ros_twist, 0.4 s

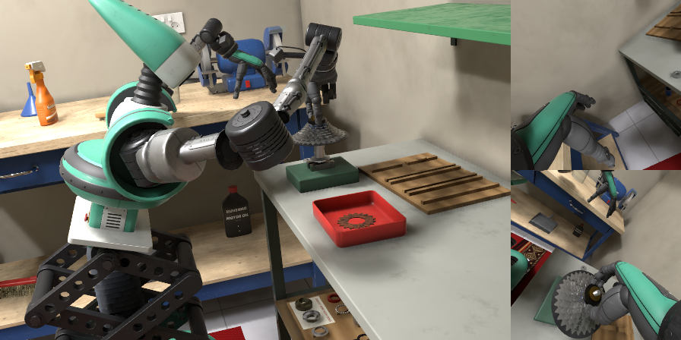R 511 -105 982, 0 -1 -100, 17 99 -1, 40, tips 15 19 124, 24 72 126, 6 76 125, -10 40 66, -21 39 60. L 453 298 985, 0 -1 -100, -100 0 0, 96, tips 15 12 123, 21 -106 124, 4 -106 125, -13 -107 122, -28 -104 102. Base. Camera 108 -1364 1315, 18 93 -32, 97 -22 -12

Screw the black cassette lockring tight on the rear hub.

right_twist: {linear: {x: -0.002, y: 0.000, z: 0.000}, angular: {x: -0.02, y: -0.01, z: -0.68}}
right_gripper: {position: 0.022}
right_thumb: {thumb_x: 0.007, thumb_y: 0.065, thumb_z: -0.020}
right_index: {index_x: -0.004, index_y: -0.035, index_z: -0.010}
right_middle: {middle_x: 0.000, middle_y: -0.035, middle_z: -0.010}
right_ring: {ring_x: 0.000, ring_y: 0.000, ring_z: -0.009}
right_little: {little_x: 0.001, little_y: 0.003, little_z: -0.011}
left_twist: {linear: {x: 0.000, y: 0.000, z: 0.000}, angular: {x: 0.00, y: 0.00, z: 0.00}}
left_gripper: {position: 0.096}
left_thumb: {thumb_x: 0.000, thumb_y: 0.000, thumb_z: 0.000}
left_index: {index_x: 0.000, index_y: 0.000, index_z: 0.000}
left_middle: {middle_x: 0.000, middle_y: 0.000, middle_z: 0.000}
left_ring: {ring_x: 0.000, ring_y: 0.000, ring_z: 0.000}
left_little: {little_x: 0.000, little_y: 0.000, little_z: 0.000}
cmd_vel: {linear: {x: 0.000, y: 0.000}, angular: {z: 0.000}}
